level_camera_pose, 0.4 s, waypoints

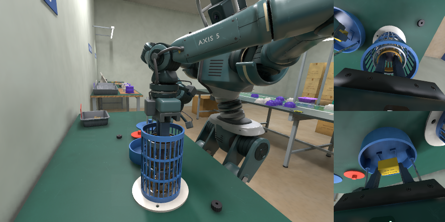R -48 251 567, -50 86 4, -7 1 -100, 49. L -5 178 385, 0 100 0, 31 0 -95, 20. Base. Camera 320, 1 24 97, 100 -4 0
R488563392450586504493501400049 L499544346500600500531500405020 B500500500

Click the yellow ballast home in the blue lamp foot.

R488566392450586504493500400039 L499544346500600500531500405014
